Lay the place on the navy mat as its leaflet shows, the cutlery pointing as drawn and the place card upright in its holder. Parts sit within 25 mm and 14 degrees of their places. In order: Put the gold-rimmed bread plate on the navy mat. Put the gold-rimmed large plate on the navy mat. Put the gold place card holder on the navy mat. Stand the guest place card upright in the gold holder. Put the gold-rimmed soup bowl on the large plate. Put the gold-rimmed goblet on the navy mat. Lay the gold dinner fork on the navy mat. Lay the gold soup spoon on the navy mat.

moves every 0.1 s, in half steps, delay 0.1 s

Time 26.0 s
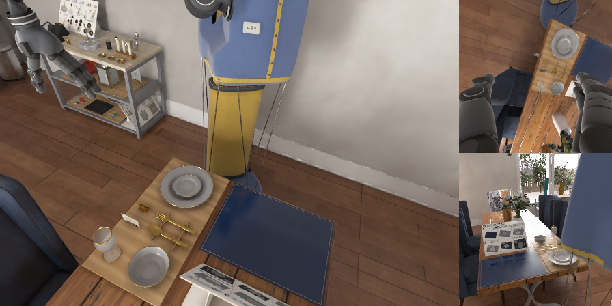C544 R390614423516599503597485482152t500408677i515590678m485590678e360504527

R526582512507514494500e469574486
R532584512507512494500e472576481
R540586510507512494500e473580478
R546584510507512494500e477580475
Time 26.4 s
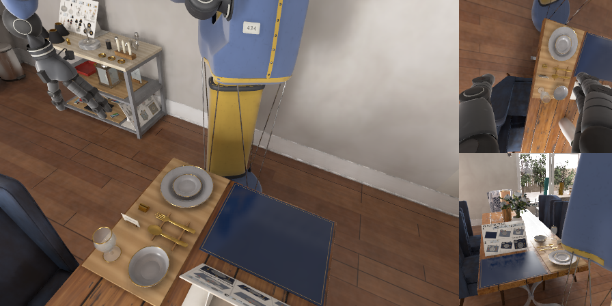C544 R395633426521598506594481471152t500408677i515590678m485590678e353521524

R552582509507510494500e480580472
R558580507507508496500e483578467
R564580506507508496500e488576462
R570578506507508496500e491574459
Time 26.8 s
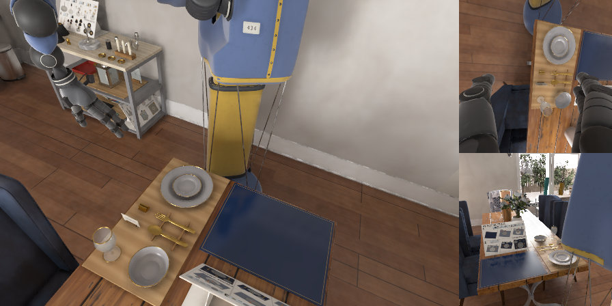C544 R406652427526596509590479462152t500408677i515590678m485590678e349539517

R574574505507506496500e496574454
R576568504508504498500e497568449
R581566507508504498500e502568446
R582558505506504500500e507560442
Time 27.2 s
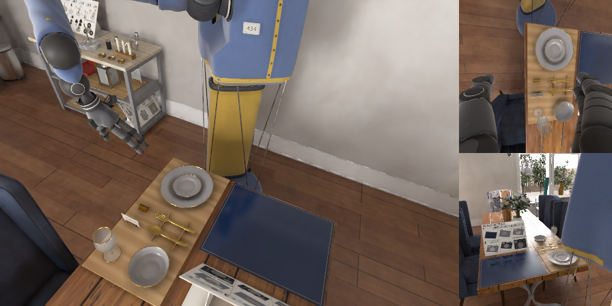C544 R422669428529595514588479457152t500408677i515590678m485590678e348555507

R585558506506502500500e513558441
R585552506504502501500
R583546507505500503500
R581542509505500503500e519546433
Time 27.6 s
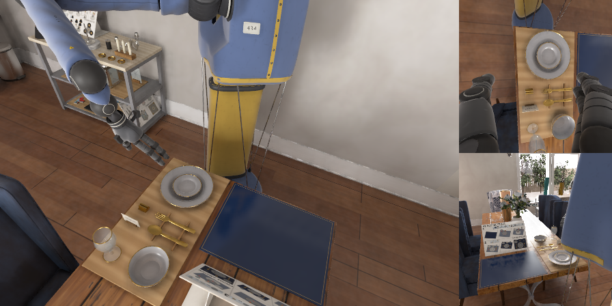C544 R440682429529594518587482454152t500408677i515590678m485590678e350569493

R579540508503500503500e523532432
R585540508502498506500e529532422
R590540511502498508500e536536411
R582532511502498508500e538528417
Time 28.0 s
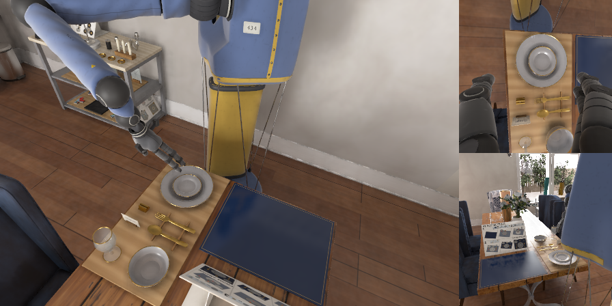C544 R455691430527594521587485454152t500408677i515590678m485590678e355578478

R569526510502498508500e533514429
R557520512500496506500e534508435
R553516513498496509500e535508437
R551514511498498509500e539506436
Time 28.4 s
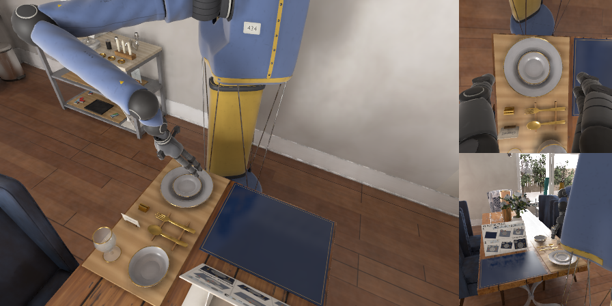C544 R470698432521595523589492455152t500408677i515590678m485590678e364582461

R544512509498498509500e538500440
R539510508496496509500e538496442
R534508510496496509500e535490447
R529508509496496509500e539486446
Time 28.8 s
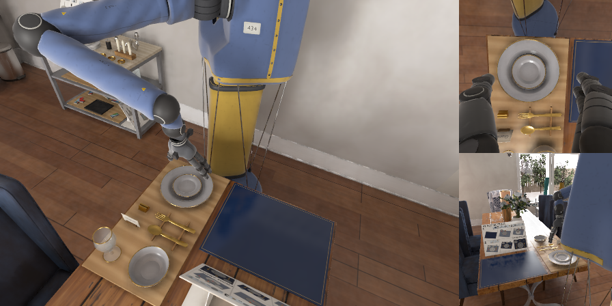C544 R480701434513597522590497457152t500408677i515590678m485590678e373582446

R524506506494498510500e538484450
R520504505494498510500e537486455
R516502504494498510500e538482457
R513500503494498510500e535480460
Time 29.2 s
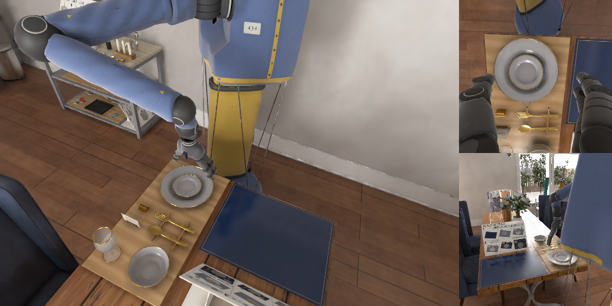C544 R485703435506598519591502459152t500408677i515590678m485590678e382579434

R511498501494496510500e535480461
R506498500494496510500e532482466
R504498501494498510500e529480469
R502498501494500508500e528476474
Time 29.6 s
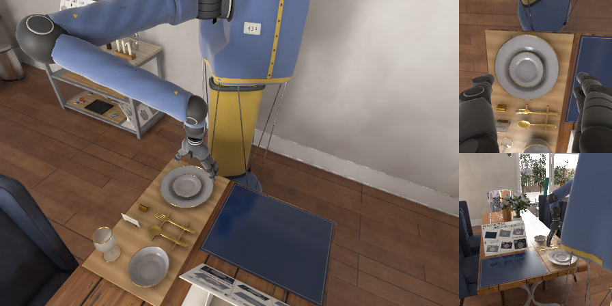C544 R486704434499599515592507461152t500408677i515590678m485590678e391575425

R501498498494500508500
R499496498494498508500e521484480
R499496498495498505500e522480484
R499494498495498505500
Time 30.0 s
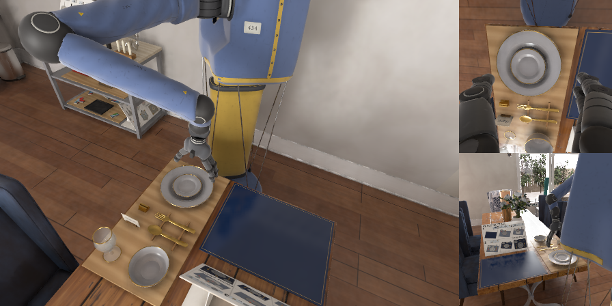C544 R486704434493599510591511461152t500408677i515590678m485590678e397571419

R499494498495500505500e515484488
R498496501497500505500e513482488
R499496498497500505500e512488491
Re505494495
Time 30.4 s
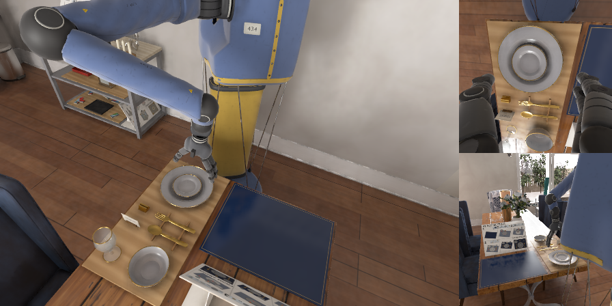C544 R485704433489599507591513461152t500408677i515590678m485590678e402567415

R500496500499498502500
hold
R501496502498500501500
hold
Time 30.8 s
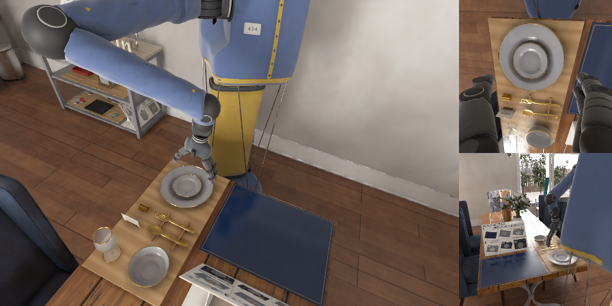C544 R485703432487599506591514462152t500408677i515590678m485590678e404565413

hold
hold
R503498503
R503496505
hold
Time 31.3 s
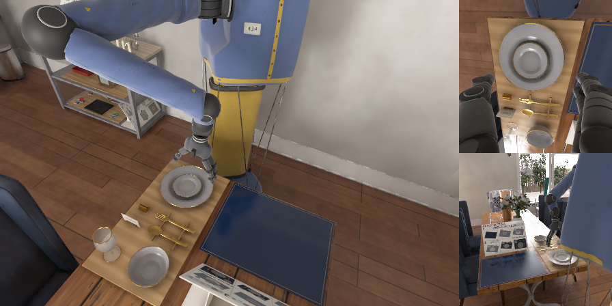C544 R485703432488599505591514461152t500408677i515590678m485590678e404565413

hold
hold
R502500501t500507500i500493500m500493500
R502502501t500512500i500488500m500488500
R503508503t500511500i500489500m500489500
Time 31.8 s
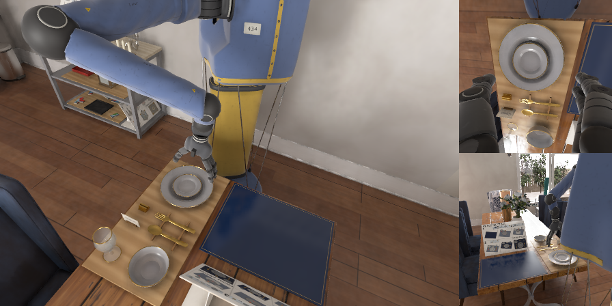C544 R485703432488599505591514461150t500413677i515586679m485586679e404566413

R501514504t500509499i500490499m500490499
R501518502t500507500i500489500m500489500
R501524502t500506500i500489500m500489500
R503530503t500506500i500488500m500488500e502518499
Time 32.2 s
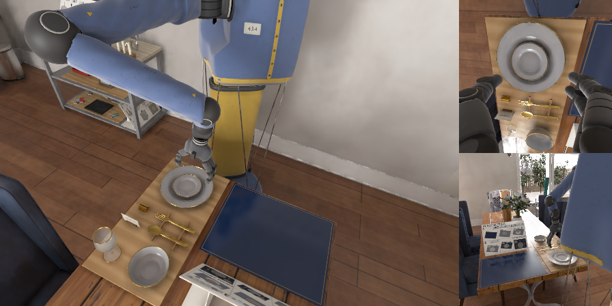C544 R485707432487599505591514461123t500425677i515571678m485571678e405568413

R503536503t500507500i500489500m500489500e502522499
R502536501t500507500i500489500m500489500e494542510
R501536504500500500500t500508500i500488500m500488500e486552516
R499530502t500509500i500488500m500488500e486542516
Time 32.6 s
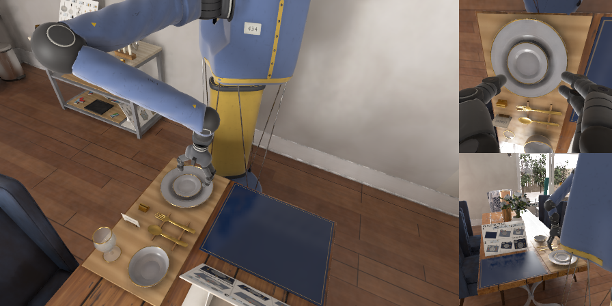C544 R485716432487599506591514461102t500433677i515557678m485557678e406574412

R501526502t500509500i500488500m500488500
R502522501t500509500i500488500m500488500
R503514503t500509500i500488500m500488500
R503510503t500509500i500488500m500488500
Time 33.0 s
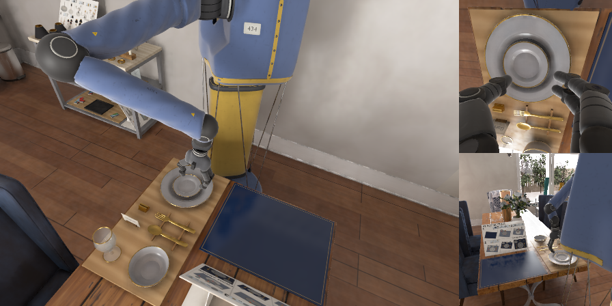C544 R485722432487599506591514461076t500444677i515543678m485543678e405581413

R502504501t500511500i500488500m500488500
Rt500511500i500488500m500488500
Rt500512500i500494500m500494500
Rt500512500i500496500m500496500
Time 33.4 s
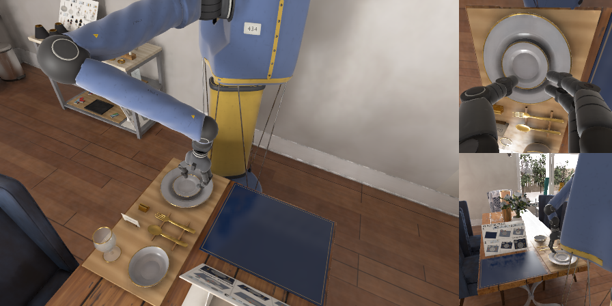C544 R485723433487599506591514461049t500457677i515528678m485528678e405582414

Rt500513500
Rt500503499i500496499m500496499
Rt500510496i500491497m500491497
Rt500504499i500498499m500498499
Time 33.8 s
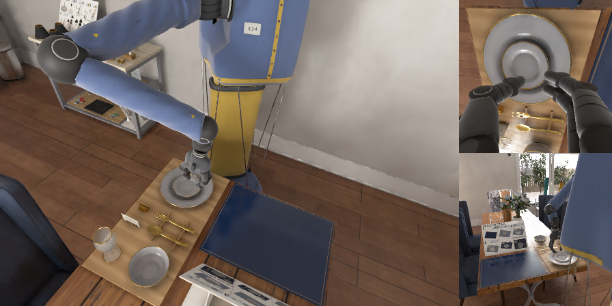C544 R485723433487599506591514461034t500468677i515525678m485525678e405582414

Rt500511498i500495499m500495499
Rt500513497i500492498m500492498
Rt500498501i500503501m500503501
R503500503501500502500t500494503i500507502m500507502
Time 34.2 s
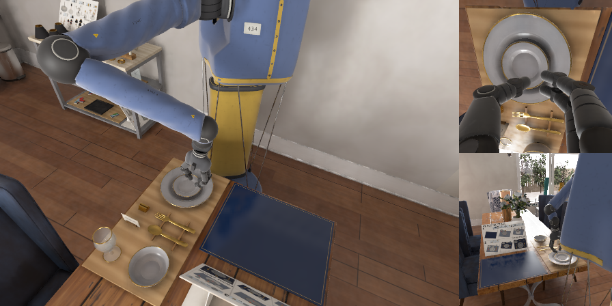C544 R485723432487599506591514461013t500481673i515517676m485517676e405582414

R507508504501500504500t500492503
R514520505502500506500
R520538505502500508500
R524550506503500510500
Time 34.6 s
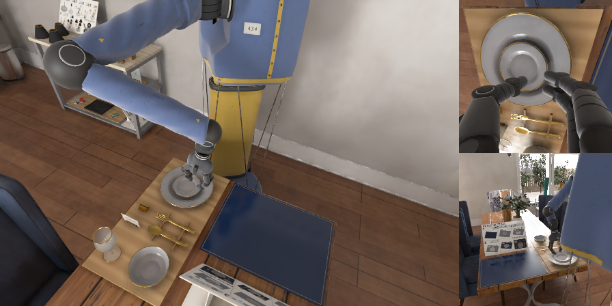C544 R486727433484599507591517461029t500473676i515525678m485525678e410584411

R518548504e544532480
R503538505501500502500
R488524509
R479514514
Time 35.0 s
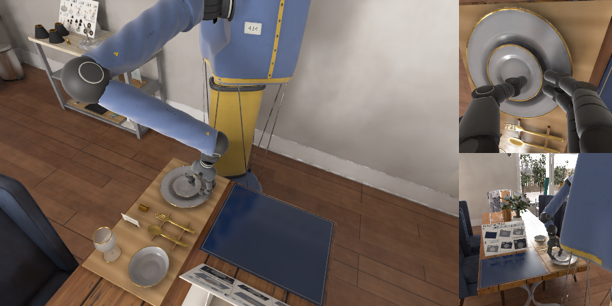C544 R488737433480598508590521462030t500473676i515525678m485525678e419591406

R473504514
R467500517501500502500
R465498518502500506500
R465500518502500508500
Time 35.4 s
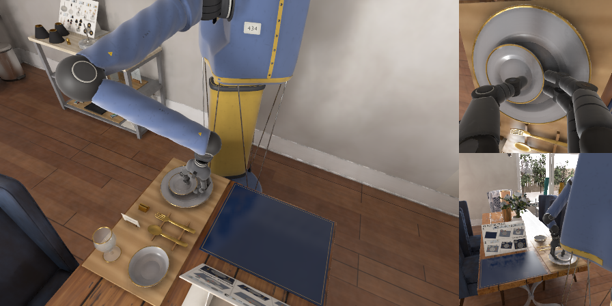C544 R482738437480598509590522462030t500473676i515525678m485526678e414593410

R467500517505500509500
R465498518505500511500e499496498
R465496518503500512500
R469496517503500510500
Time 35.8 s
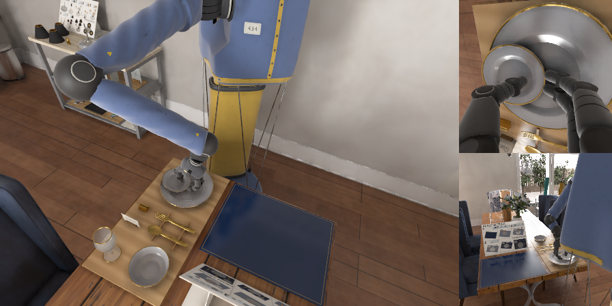C544 R474738440473596511588529463031t500473676i515526678m485526678e413593410

R469496517504500507500
R473494514503500505500
R482482509501500502500m500499500
R489472507497500495500e466474520
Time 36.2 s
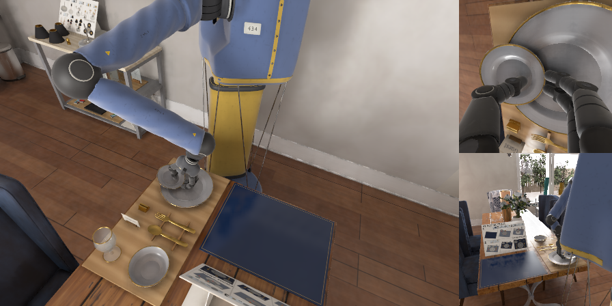C544 R467738443469594513587534463031t500473676i515526678m485526678e411592411

R486466508494500487500m500498499e432458541
R478464512490500480500m500499500e403454570
R473468516490500478500
R473476514490500478500
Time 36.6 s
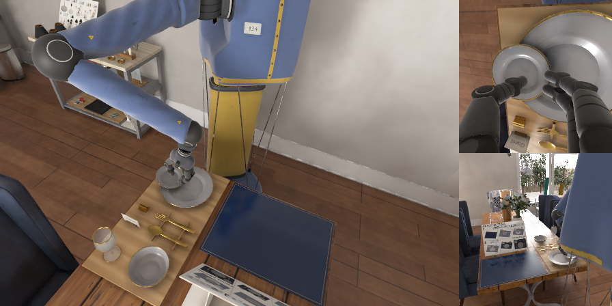C544 R463731444480598508590522462030t500473677i515526678m485525678e398584420

R473478514490500478500
R475480513490500478500
R473482514490500478500
R471484514490500480500
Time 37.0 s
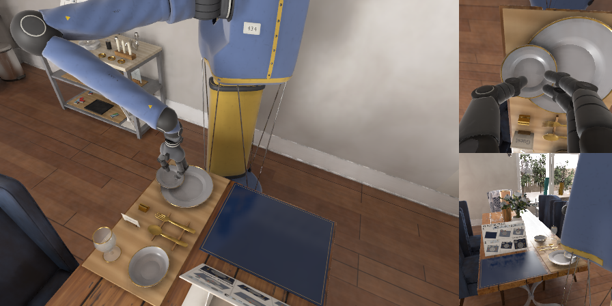C544 R458727447496600501592505461030t500473677i515526678m485525678e375579443

R471484514490500480500
R469486515490500478500
R467488515489500476500
R465488518489500476500
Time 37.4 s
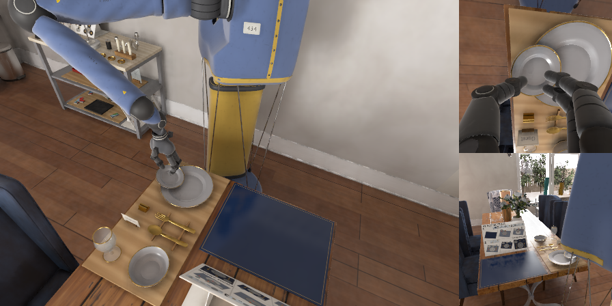C544 R452724449511599495591488461030t500473677i515526678m485525678e357576473

R464490520489500474500
R458492522488500472500e467472654
R454494521485500469500e478466641
R454500521485500467500
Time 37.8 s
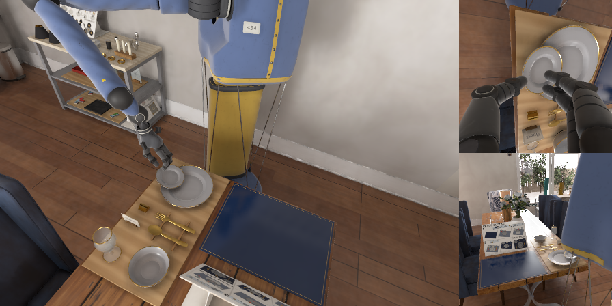C544 R444722453530595487587468463030t500473677i515526678m485525678e348572505

R460508519484500465500
R478520510484500465500e497486526
R495534503485500469500e500496469
R514540496490500478500e504514431
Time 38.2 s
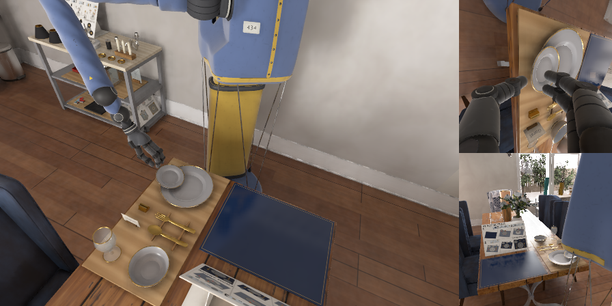C544 R438725455552582478576443468030t500473677i515526678m485525678e346566521

R523540492494500487500e506522424
R523532494e508526438
R517520495e505518457
R510506499
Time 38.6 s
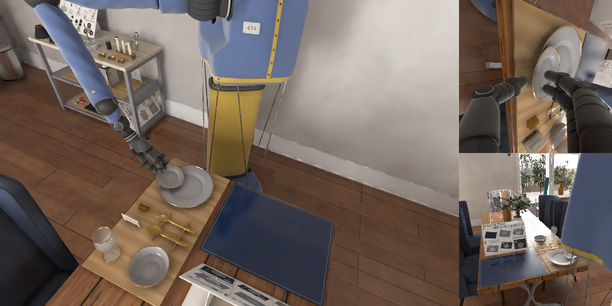C544 R441733453559577475571436470030t500473677i515526678m485525678e347570508

hold
hold
hold
hold
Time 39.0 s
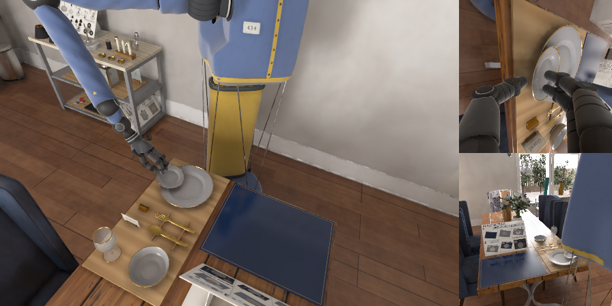C544 R442734453559577475571436470030t500473677i515526678m485525678e347571505

hold
Rt500502500i500498500m500498500
Rt500505500i500495500m500494500
R501498504i500495500
Rt500505500i500495500m500494500
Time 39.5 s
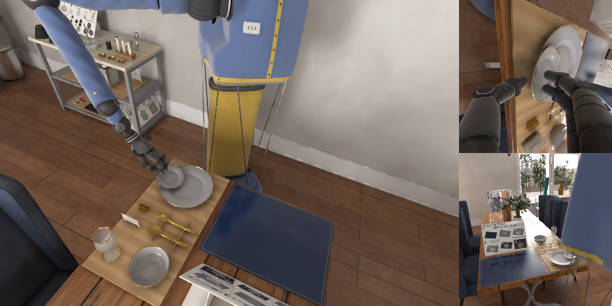C544 R442734453559577475571436470026t500475677i515524678m485523678e347571505

Rt500505500i500495500m500494500
Rt500505500i500495500m500494500
Rt500505500i500495500m500494500
Rt500505500i500494500m500494500
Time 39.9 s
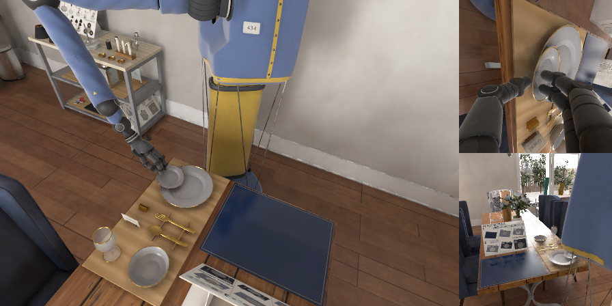C544 R442734453559577475571436470013t500481676i515518678m485516678e347571505

Rt500505500i500494500m500494500
Rt500505500i500494500m500499499
Rt500499500i500494500
Rt500504498i500496498m500494498
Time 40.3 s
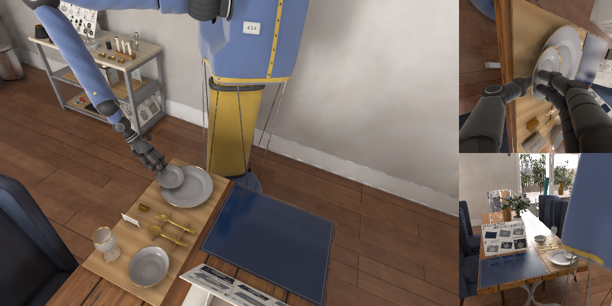C544 R442734453559577475571436470004t500486677i515512679m485512679e347571505

Rt500510495i500492496m500489496
Rt500517492i500489494m500486495
hold
Ri500489495
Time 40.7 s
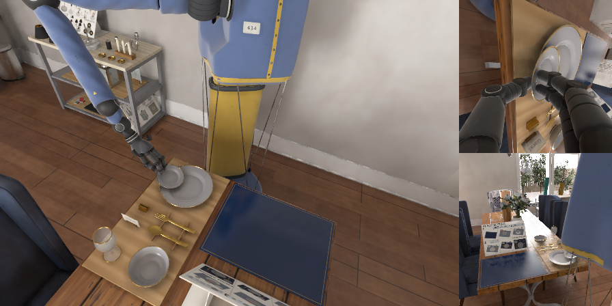C544 R442734453559577475571436470001t500487676i515511678m485510678e347571505

hold
hold
R501492502498500499500
R501486502497500495500
R501478502495500489500
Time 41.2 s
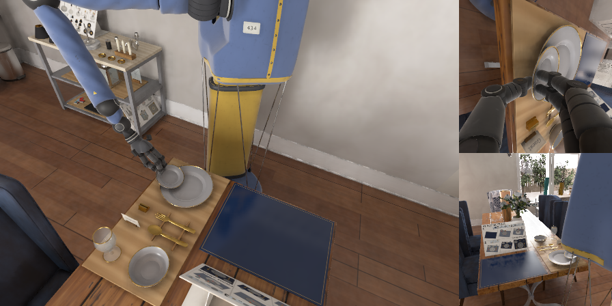C544 R442733453560576474570435471001t500487676i515511678m485510678e347571506

R502470501493500483500e499490502
R502464501489500476500t500513494m500487494e499492496
R504460501488500470500e500500492
R508462500487500468500e500510485
